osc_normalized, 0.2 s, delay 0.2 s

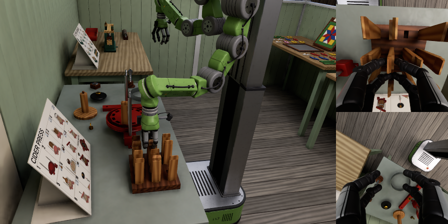R 258 -531 332, 0 0 -100, -53 85 0, 50, tips 18 -33 147, 18 33 147, -18 33 146, -18 -32 146. L 458 369 136, 0 0 -100, 0 100 0, 11, tips 18 11 146, 18 -16 146, -18 -6 147, -18 7 146. Base. Camera 591 1223 765, -20 -85 -48, -98 20 6

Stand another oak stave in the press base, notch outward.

[0.000, 0.000, 0.000, 0.000, 0.000, 0.000, 0.20, 0.000, 0.000, 0.000, 0.000, 0.000, 0.000, 0.000, 0.000, 0.000, 0.000, 0.000, 0.000, 0.000, 0.000, 0.110, 0.000, 0.000, 0.000, 1.00, 0.000, -0.007, -0.005, 0.000, 0.000, 0.000, 0.000, 0.006, -0.006, 0.000, -0.007, -0.005, 0.000, 0.000, 0.000]
